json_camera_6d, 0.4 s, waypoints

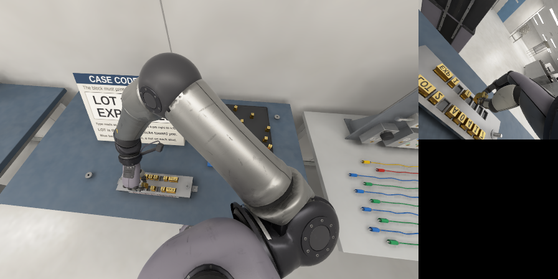R -236 161 545, 0 51 86, -11 86 -50, 3, tips 12 28 105, 13 49 106, 5 38 55, -8 35 49. Base. Head -25 59. Camera 640, 0 -51 -86
{"arm": {"position": [-0.236, 0.161, 0.545], "rotation": [0.994, 0.095, -0.059, -0.112, 0.857, -0.504], "gripper": 0.003, "thumb": [0.012, 0.028, 0.105], "index": [0.013, 0.049, 0.106], "middle": [0.005, 0.038, 0.055], "ring": [-0.008, 0.035, 0.049]}, "base": [0.000, 0.000, 0.000], "head": [-0.429, 1.037]}

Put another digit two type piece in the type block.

{"arm": {"position": [-0.238, 0.167, 0.552], "rotation": [0.995, 0.089, -0.052, -0.103, 0.857, -0.505], "gripper": 0.000, "thumb": [0.013, 0.036, 0.102], "index": [0.014, 0.040, 0.103], "middle": [0.005, 0.038, 0.055], "ring": [-0.008, 0.035, 0.049]}, "base": [0.000, 0.000, 0.000], "head": [-0.429, 1.037]}
